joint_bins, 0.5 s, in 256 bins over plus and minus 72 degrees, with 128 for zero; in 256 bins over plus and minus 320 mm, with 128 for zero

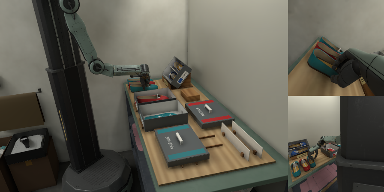R joints -59 8 74 48 -70 -81, 178 484 54, -13 14 -98, -61 77 19, 15, tips 20 39 148, 31 73 150, 9 73 150, -13 49 80. Torso joints 824. Base. Camera 1367 -787 767, -62 66 -41, 75 66 -7

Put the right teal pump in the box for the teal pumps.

128 128 127 128 129 127 29 128 128 128 128 128 128 128 127 128 128 128 128 128 128 128 128
